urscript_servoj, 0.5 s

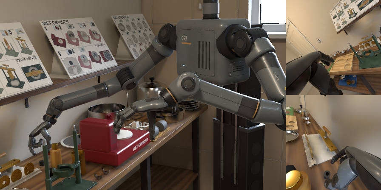R joints 25 38 -7 51 58 -45 7, 640 -472 863, 5 38 -92, 94 -33 -9, 30, tips 17 14 124, 26 78 125, 6 44 75, -13 40 67. L joints 0 43 -17 133 28 -55 20, 532 175 1097, 31 -17 -93, -85 38 -36, 96, tips 17 13 122, 29 -106 123, 6 -107 125, -18 -107 121. Torso joints 798. Base. Camera 1118 1150 1473, -52 -82 -22, -84 54 -4
servoj([0.4422, 0.6631, -0.1286, 0.8900, 1.0203, -0.7864, 0.1241]) # right
rq_move(174) # right
set_thumb([0.017, 0.014, 0.124]) # right
set_index([0.026, 0.078, 0.125]) # right
set_middle([0.006, 0.044, 0.075]) # right
set_ring([-0.013, 0.040, 0.067]) # right
servoj([-0.0080, 0.7558, -0.2890, 2.3264, 0.4889, -0.9570, 0.3501]) # left
rq_move(0) # left
set_thumb([0.017, 0.013, 0.122]) # left
set_index([0.029, -0.106, 0.123]) # left
set_middle([0.006, -0.107, 0.125]) # left
set_ring([-0.018, -0.107, 0.121]) # left
set_torso([0.798])
set_base([0.000, 0.000, 0.0000])

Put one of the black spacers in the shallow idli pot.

servoj([0.5595, 0.5997, -0.1490, 0.6276, 1.1001, -0.6953, -0.0469]) # right
rq_move(173) # right
set_index([0.027, 0.078, 0.125]) # right
servoj([-0.0097, 0.7560, -0.2888, 2.3294, 0.4873, -0.9580, 0.3510]) # left
set_base([0.000, 0.000, -0.0001])
